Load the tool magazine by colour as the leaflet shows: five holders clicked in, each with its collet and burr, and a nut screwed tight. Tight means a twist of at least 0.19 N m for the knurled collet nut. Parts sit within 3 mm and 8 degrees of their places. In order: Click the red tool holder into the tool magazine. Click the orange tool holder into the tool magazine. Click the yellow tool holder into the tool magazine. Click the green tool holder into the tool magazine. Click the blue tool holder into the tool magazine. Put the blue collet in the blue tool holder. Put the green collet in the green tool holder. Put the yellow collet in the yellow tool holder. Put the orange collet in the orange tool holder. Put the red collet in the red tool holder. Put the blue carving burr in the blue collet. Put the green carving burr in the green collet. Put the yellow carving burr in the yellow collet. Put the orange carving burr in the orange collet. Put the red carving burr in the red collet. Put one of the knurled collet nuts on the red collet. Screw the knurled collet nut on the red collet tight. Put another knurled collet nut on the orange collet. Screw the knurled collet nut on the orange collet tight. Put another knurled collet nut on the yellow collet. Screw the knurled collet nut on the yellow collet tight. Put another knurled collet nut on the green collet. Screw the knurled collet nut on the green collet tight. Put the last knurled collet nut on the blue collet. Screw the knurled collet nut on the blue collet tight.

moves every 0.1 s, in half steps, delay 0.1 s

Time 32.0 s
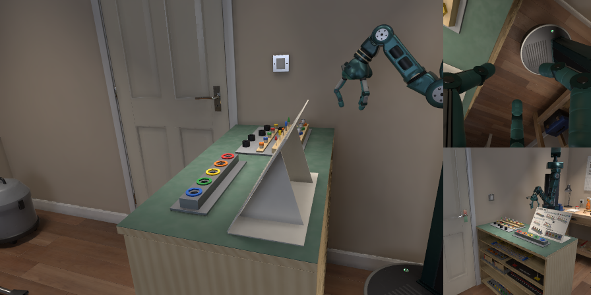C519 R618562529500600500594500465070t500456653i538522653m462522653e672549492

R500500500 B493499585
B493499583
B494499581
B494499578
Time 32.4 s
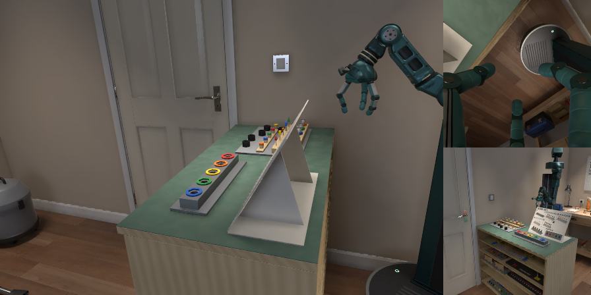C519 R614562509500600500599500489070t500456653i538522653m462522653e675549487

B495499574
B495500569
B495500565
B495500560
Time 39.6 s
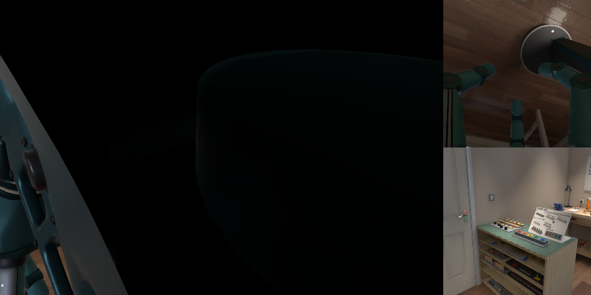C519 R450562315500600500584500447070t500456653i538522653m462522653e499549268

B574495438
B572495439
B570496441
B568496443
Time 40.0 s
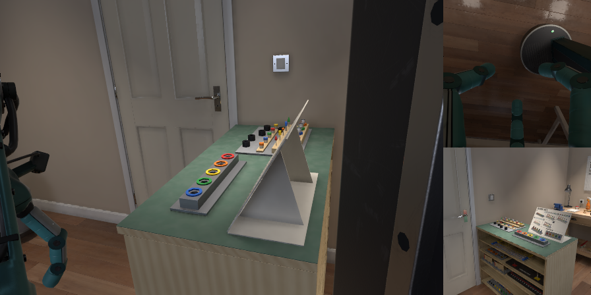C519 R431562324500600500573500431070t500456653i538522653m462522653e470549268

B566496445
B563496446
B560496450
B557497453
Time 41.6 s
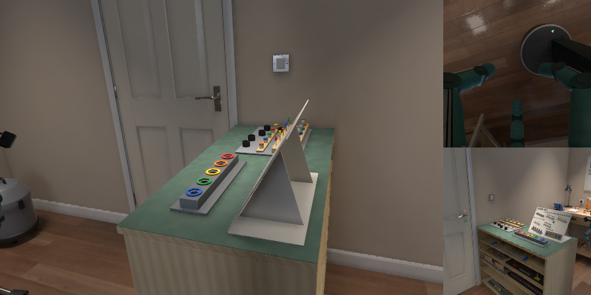C519 R392562358500600500537500407070t500456653i538522653m462522653e402549292

B502500496
B504500494
B509500489
B515500486
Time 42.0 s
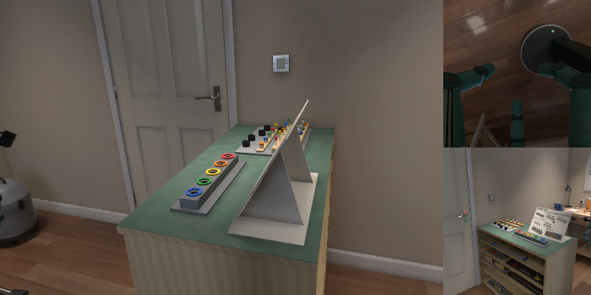C519 R393562359500600500535500407070t500456653i538522653m462522653e400549293

B520499484
B525499482
B529499480
B533499477
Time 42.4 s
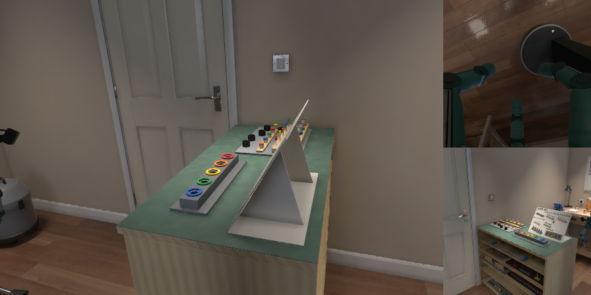C519 R389562364500600500530500405070t500456653i538522653m462522653e394549298

B537499472
B542499468
R499500502 B546499464
B550499460
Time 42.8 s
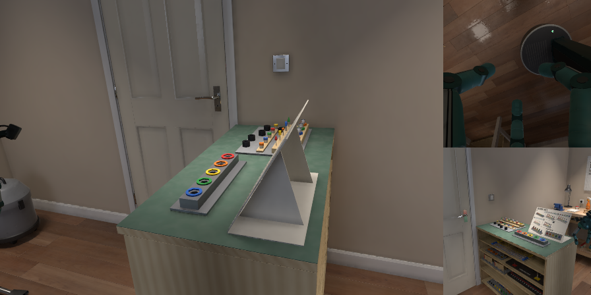C519 R384562374500600500521500402070t500456653i538522653m462522653e383549307

B554498456
B557498452
B560498450
B563497448
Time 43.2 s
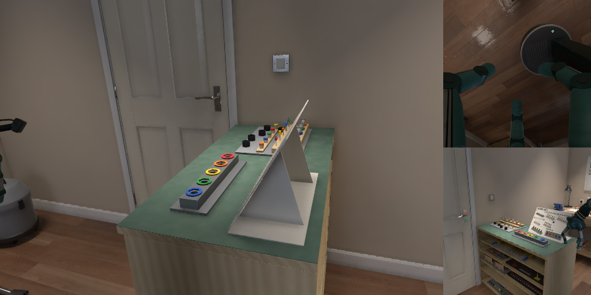C519 R377562389500600500507500400070t500456653i538522653m462522653e367549322

B566497444
B569497442
B571496441
B572496438
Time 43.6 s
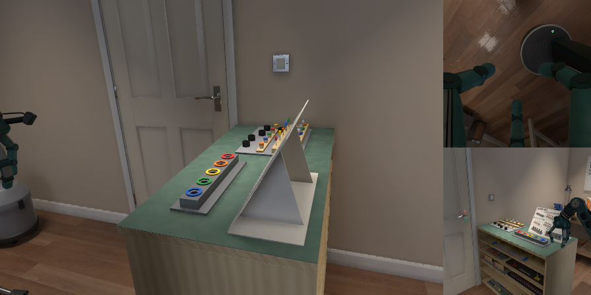C519 R372562408500600500491500400070t500456653i538522653m462522653e352549343

B573496438
B575496437
B576495436
B577495435
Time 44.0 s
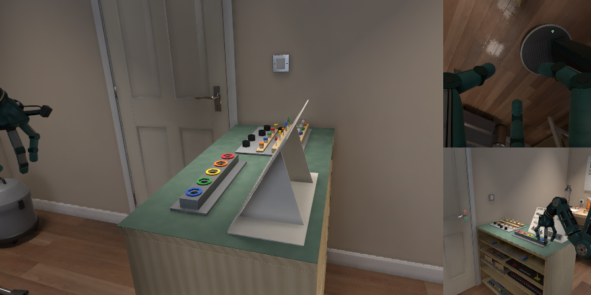C519 R370562430500600500472500404070t500456653i538522653m462522653e339549369

B577495436
B577495437
B576495437
B576495437
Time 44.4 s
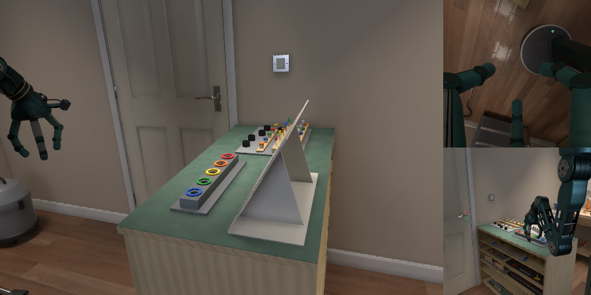C519 R373562452500600500454500411070t500456653i538522653m462522653e330549399

B574495438
B573495440
B572496442
R503500499 B570496444
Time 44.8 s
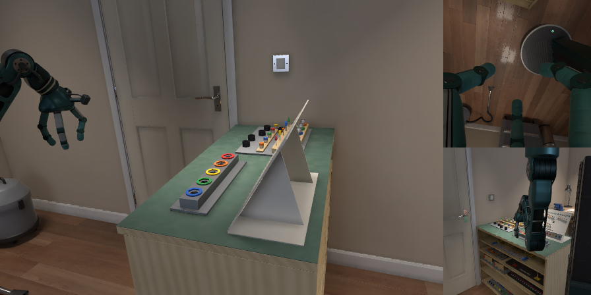C519 R380562473500600500438500421070t500456653i538522653m462522653e328549429

B567496445
B565496447
B563497450
B559497453
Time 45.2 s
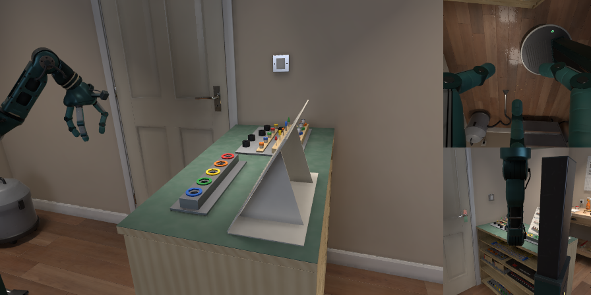C519 R389562491500600500426500433070t500456653i538522653m462522653e331549457

B556497455
B553498458
B549498463
B545498465
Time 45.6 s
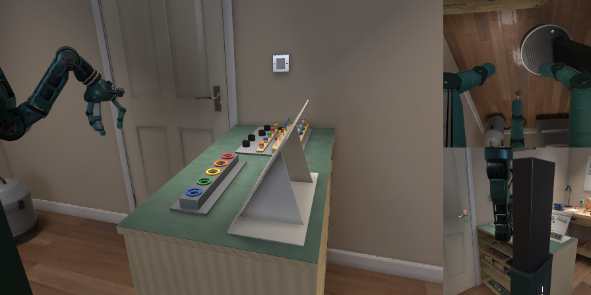C519 R399562504500600500417500444070t500456653i538522653m462522653e337549479

B541498468
B536499473
B532499477
B527499481
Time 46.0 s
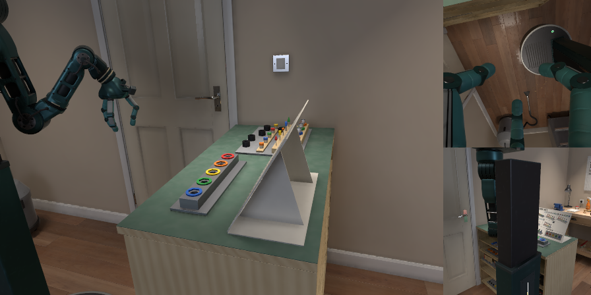C519 R408562512500600500412500452070t500456653i538522653m462522653e343549494

R498500499 B523500484
B518500488
B513500490
B508500493
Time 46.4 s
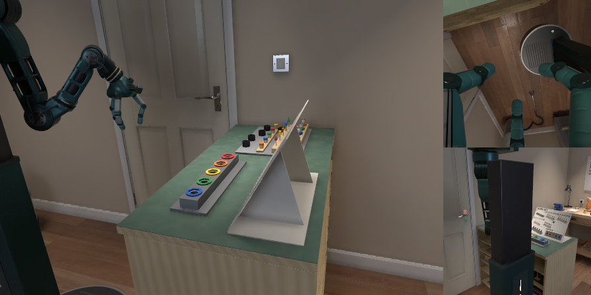C519 R412562517500600500410500457070t500456653i538522653m462522653e347549503

R499498497 B504500496
B504500498
B510500498
B519500499
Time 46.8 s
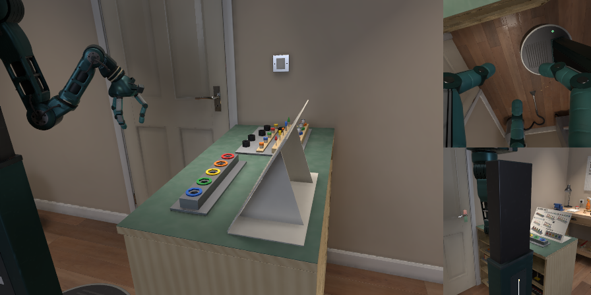C519 R413562518500600500410500457070t500456653i538522653m462522653e348549506

B528500501
B536500503
B543500504
B549500504
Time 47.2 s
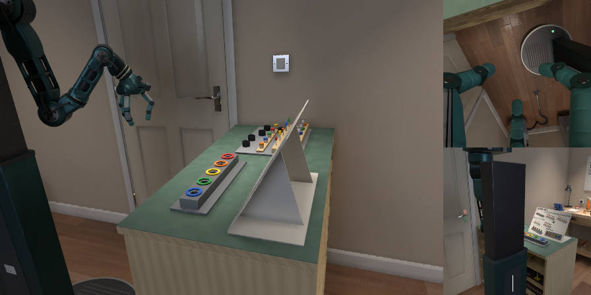C519 R418562530500600500409500458070t500456653i538522653m462522653e352549516

B555501503
B561501503
B565501502
B568501501
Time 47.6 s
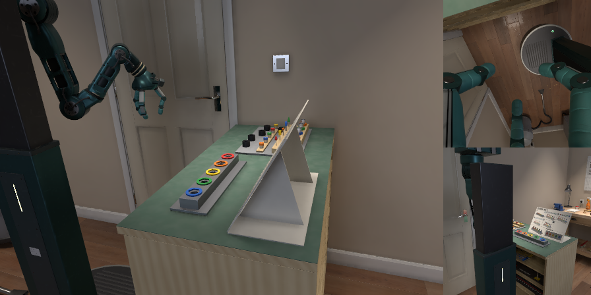C519 R426562552500600500409500458070t500456653i538522653m462522653e360549537

B571501500
B573500500
B573500499
B572500500
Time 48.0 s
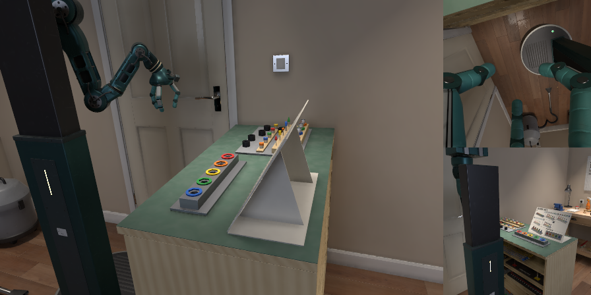C519 R436562582500600500410500457070t500456653i538522653m462522653e370549565

B570500500
B568500500
B564500500
B560500500
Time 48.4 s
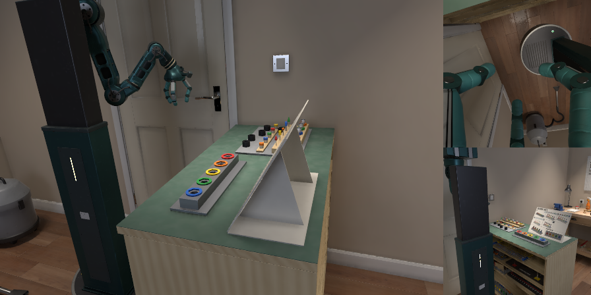C519 R446562610500600500410500457070t500456653i538522653m462522653e380549593

B555500500
B549500500
B542500500
B534500500
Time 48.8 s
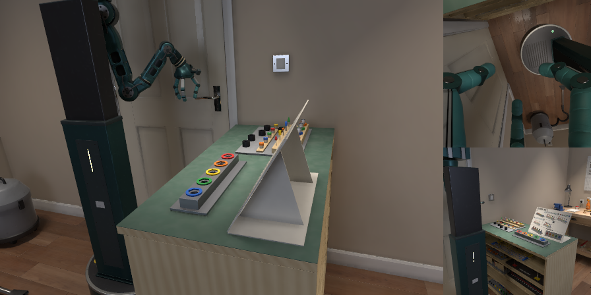C519 R454562631500600500410500457070t500456653i538522653m462522653e388549616

B526500500
B518500500
B510500500
B503500498
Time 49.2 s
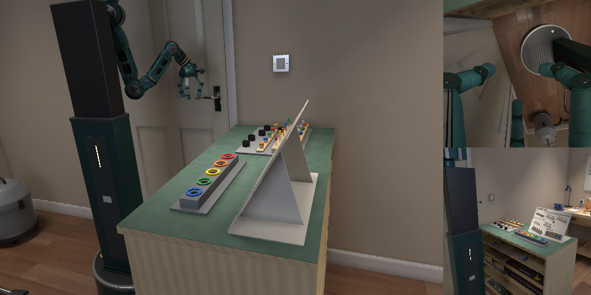C519 R457562641500600500410500457070t500456653i538522653m462522653e392549627

B500500493
B501500486
B502500478
B502500471
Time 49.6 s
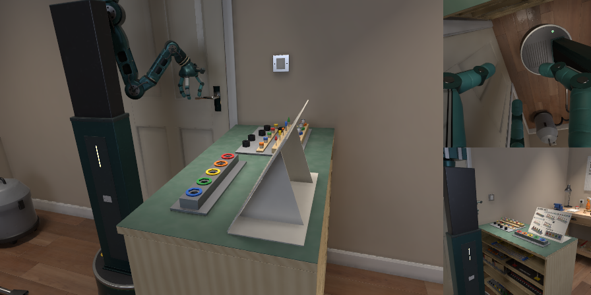C519 R458562638500600500409500459070t500456653i538522653m462522653e393549628

B503500465
B504500459
R499500497 B504500453
B504500447
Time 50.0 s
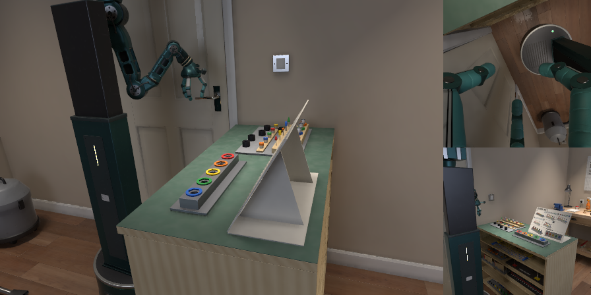C519 R461562631500600500405500469070t500456653i538522653m462522653e395549627

R501500498 B505500441
B506500436
B506500432
B506500428
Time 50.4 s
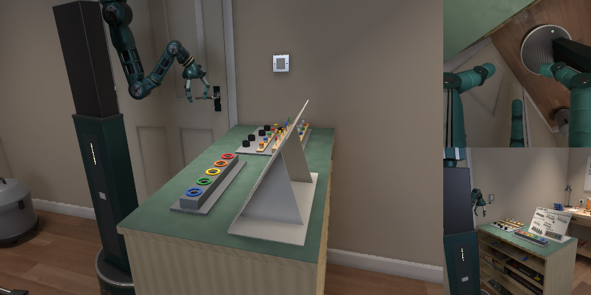C519 R465562616500600500401500487070t500456653i538522653m462522653e399549625

B506500424
B507500420
B507500418
B507500415
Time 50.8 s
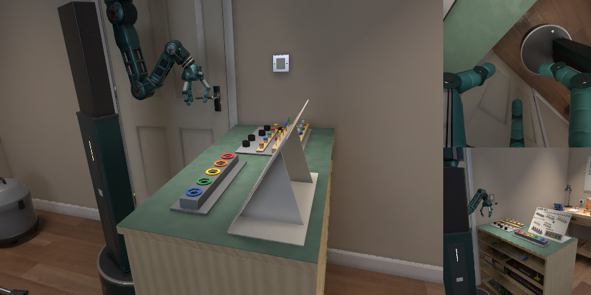C519 R466562598500600500400500510070t500456653i538522653m462522653e403548621

R500500500 B507500414
B508500413
B508500412
B508500412
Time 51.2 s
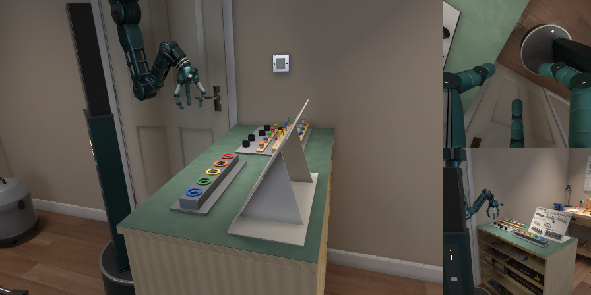C519 R462562578500600500406500534070t500456653i538522653m462522653e407548616

B507500413
B507500415
B507500417
B507500420
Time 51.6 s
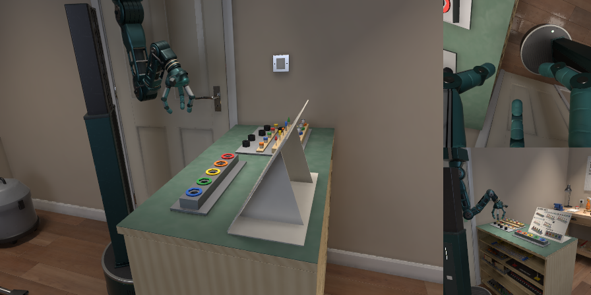C519 R453562559500600500418500557070t500456653i538522653m462522653e409548609

B507500423
B507500426
B507500430
B506500435
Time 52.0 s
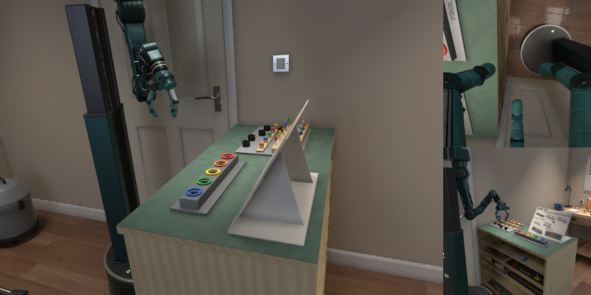C519 R441562545500600500432500573070t500456653i538522653m462522653e410548604

B505500441
B505500446
B504500452
B504500459
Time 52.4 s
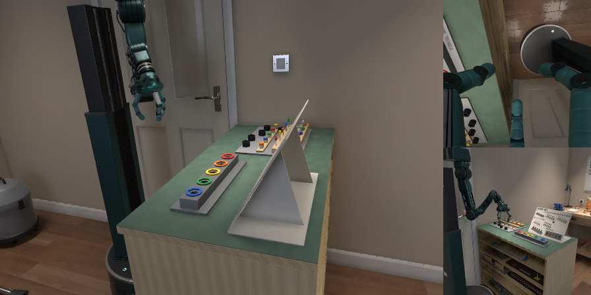C519 R431562536500600500446500584070t500456653i538522653m462522653e410548599

R502500501 B503500466
B503500472
B502500479
B501500487
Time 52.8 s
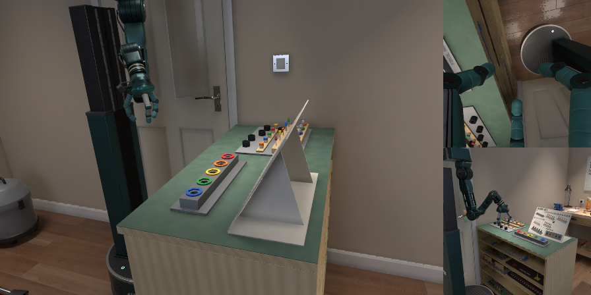C519 R424562532500600500454500589070t500456653i538522653m462522653e409549597

B501500494
hold
R502500501
hold
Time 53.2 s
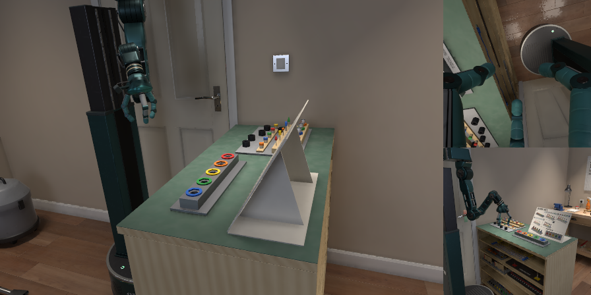C519 R423562531500600500456500590070t500456653i538522653m462522653e409549596

hold
hold
B502500499
B512500493
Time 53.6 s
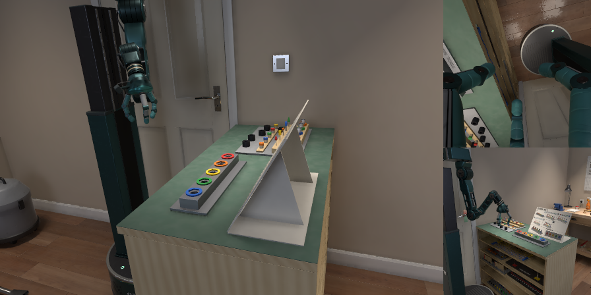C519 R423562531500600500456500590070t500456653i538522653m462522653e409549596

B527500484
B542499474
B550498469
B549498470
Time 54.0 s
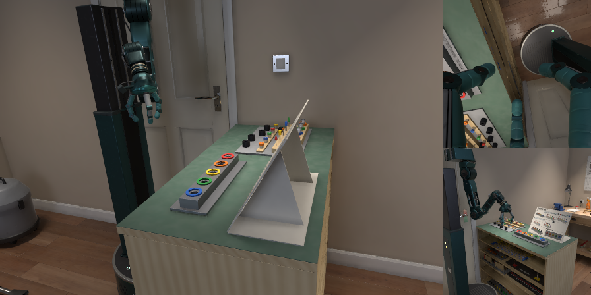C519 R430562526501600500460501592070t500456653i538522653m462522653e418549592

B540499477
B526499486
hold
hold
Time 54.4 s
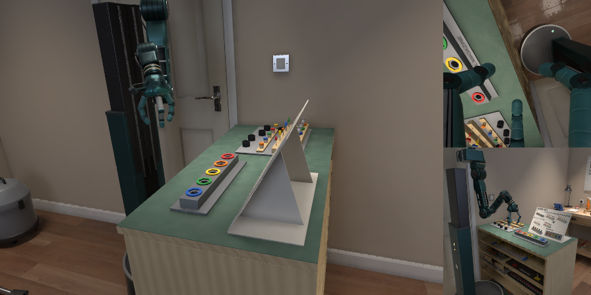C519 R441563517499600500466499594070t500456653i538522653m462522653e432549584

hold
hold
hold
hold
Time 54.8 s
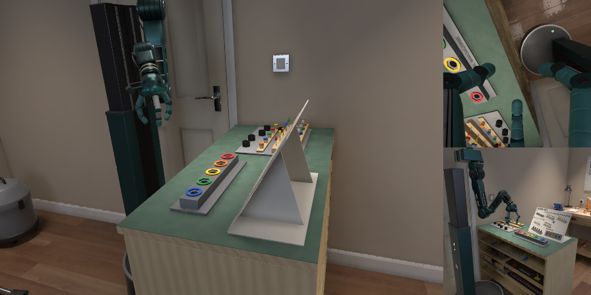C519 R439562519500600500466500594070t500456653i538522653m462522653e432549584

hold
hold
hold
hold
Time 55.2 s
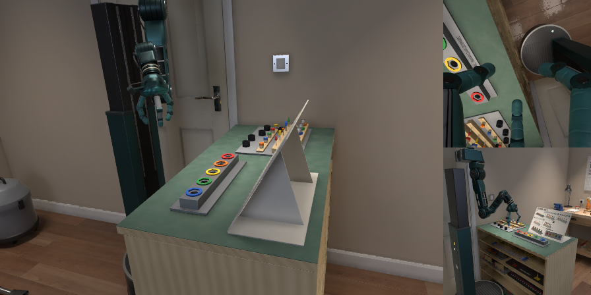C519 R439562518500600500465500594070t500456653i538522653m462522653e432549584

R526506506500492500500t500502500i498499500m502499500
R553512514500484500500t500508500i493496500m506496500
R576516522500474500500t500513500i489494500m510494500
R588518528500470500500t500503499i496498499m504498499
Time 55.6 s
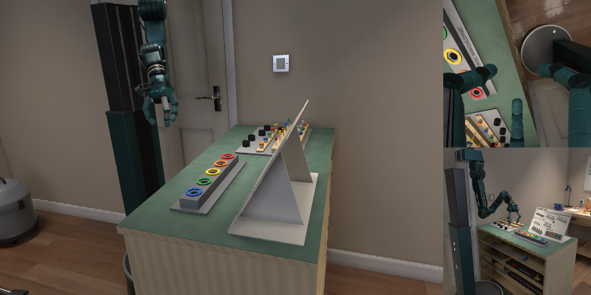C519 R446564520500600500458500591062t500461653i534520653m466520653e433549585

R596520532500468500500t500512496i484491495m516491495
R598520531501466498500t500504500i497498500m503498500
R601522530501466498500t500506499i493496498m507496498
R601522530501468498500t500515495i483490492m517490492
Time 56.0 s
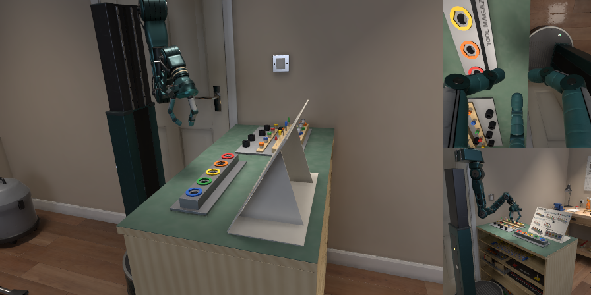C519 R467568526499600500437500578039t500471651i523514651m476514651e435549589

R600522532501468498500t500498501i503502501m498501501
R600520532501468498500m493504504
R602520532499468497500
R602520532499470497500t500497501i505503502
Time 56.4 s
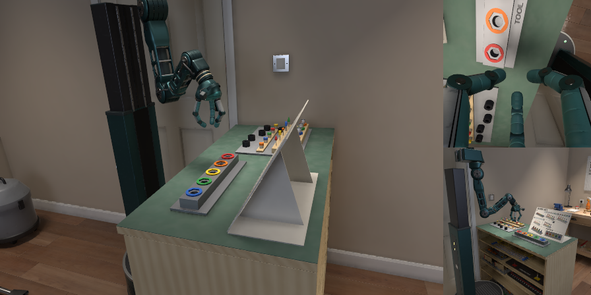C519 R488572533499600500421499561039t500471652i524514651m477513652e439549588

R599520533501472498500
R599518533501472498500
R600518536501474498500
R599516538501476498500
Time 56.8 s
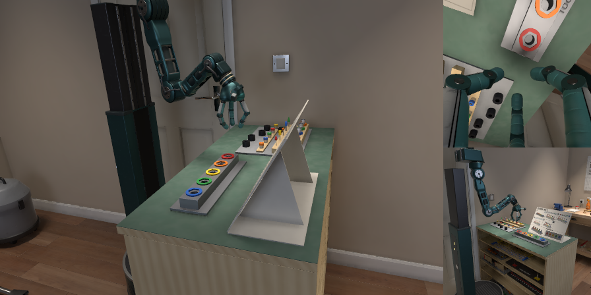C519 R509577540499600500410499543044t500470652i526515652m474515653e446548585

R598516540501478498500
R598516540501478498500
R598516542501480498500
R598514542501482498500
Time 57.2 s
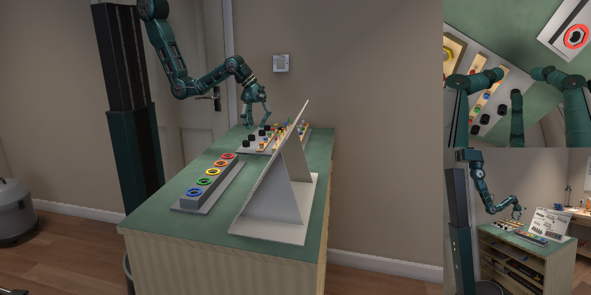C519 R530580548499600500404499528044t500470652i526515652m474515653e457545583

R597514543501482498500
R596514545501484498500
R595514547499484497500
R595514547500486496500
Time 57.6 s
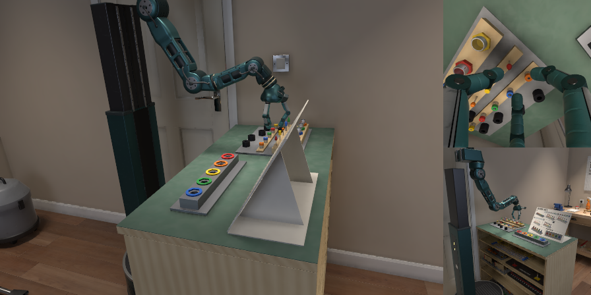C519 R550583558499600500401499515044t500470652i526515652m474515653e471539582

R593512546502486496500
R588512544501488498500
R574510535501490498500
R556508526501492498500
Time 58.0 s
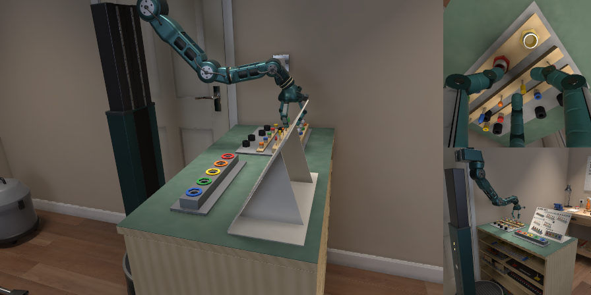C519 R569586568499600500400499505044t500470652i526515652m474515653e486529583

R532502513
hold
hold
hold
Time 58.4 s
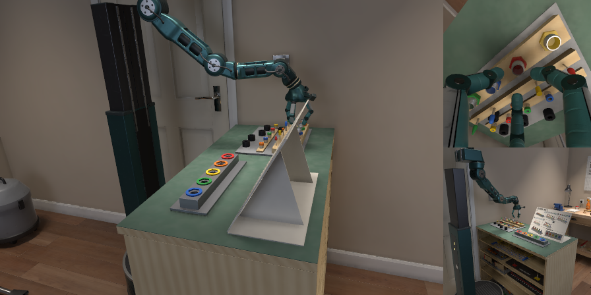C519 R575587570500600500400500503044t500470652i526515652m474515653e493523584

hold
hold
R500522500t500505500i496497500m505497500
R498542499
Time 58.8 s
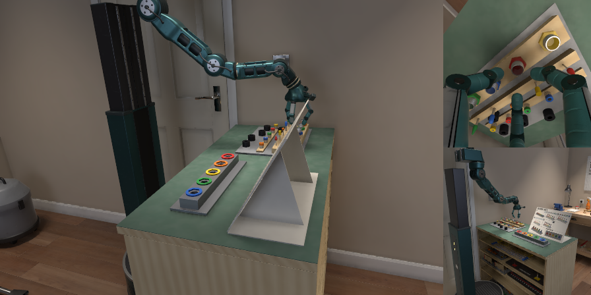C519 R575587570500600500400500503043t500470652i526515652m474515653e493523584

R498550499t500505500i496497500m505497500
R501546498t500505500i496497500m505497500
R501534498t500505500i496497500m505497500
R501520498t500505500i495497500m505497500
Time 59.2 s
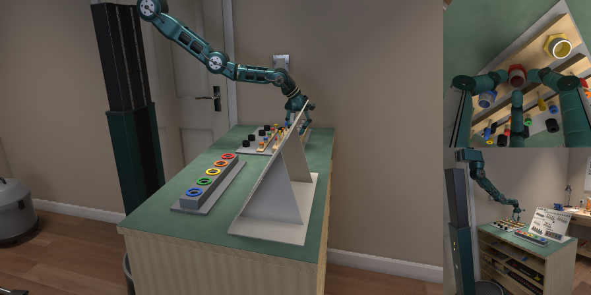C519 R575597570500600500400500503030t500477653i521512653m481511653e495520583

R500510500t500505500i495497500m505497500
Rt500505500i495497500m501500500
Rt500500499i495497500m500500499
Rt500506497i493496496m510495495
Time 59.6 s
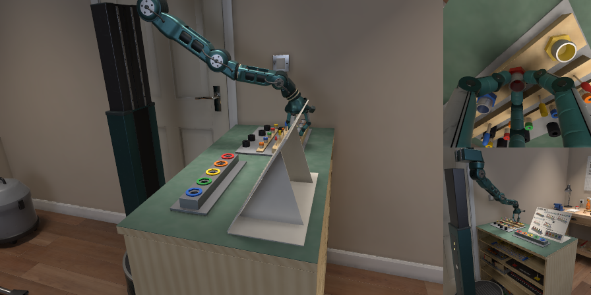C519 R575599570500600500400500503022t500481653i517510653m483510654e497519583

Rt500516492i481489488m523487487
Rt500521489i476486483m528484482
Rm526485483
hold
